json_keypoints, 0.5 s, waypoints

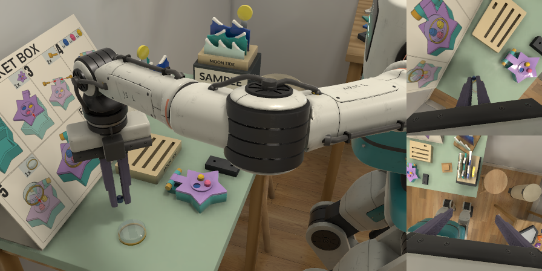R 292 -207 325, 0 0 -100, 0 -100 0, 128. L 529 351 59, 1 0 -100, -78 -63 -1, 13. Base. Camera 196 850 630, 26 -76 -60, -95 -32 -1
{"right": {"points": [292.0, -207.0, 445.0, 292.0, -132.7, 325.1, 291.7, -280.7, 324.8]}, "left": {"points": [528.1, 350.6, 178.5, 516.1, 340.4, 58.4, 541.6, 361.0, 58.6]}, "base": [0.0, 0.0, 0.000]}

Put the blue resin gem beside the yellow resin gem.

{"left": {"points": [458.2, 290.4, 197.0, 442.9, 290.3, 77.1, 472.5, 290.9, 77.0]}, "base": [-0.2, 0.0, 0.000]}
